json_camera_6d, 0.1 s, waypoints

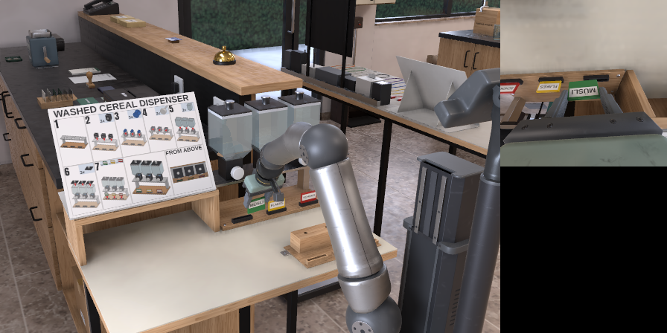R 20 105 1644, -20 60 77, -88 23 -41, 59. Base. Camera 809, 0 -93 -38
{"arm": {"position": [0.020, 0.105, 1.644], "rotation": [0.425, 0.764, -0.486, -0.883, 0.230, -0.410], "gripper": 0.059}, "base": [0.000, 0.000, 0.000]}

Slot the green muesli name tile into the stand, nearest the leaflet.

{"arm": {"position": [-0.020, 0.112, 1.663], "rotation": [0.427, 0.775, -0.466, -0.880, 0.239, -0.410], "gripper": 0.049}, "base": [0.000, 0.000, 0.000]}
